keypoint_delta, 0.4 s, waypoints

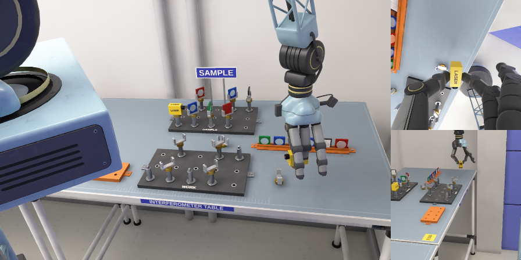R 233 584 805, 1 100 -4, 10 -4 -99, 20, tips 0 -23 175, 30 98 175, 0 20 177, -30 101 174. Base. Camera 737, -5 52 85, 100 10 0

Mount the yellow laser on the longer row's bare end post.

R449490510496499483508501517t500513495i500496501m500481492r500494502 B500500500
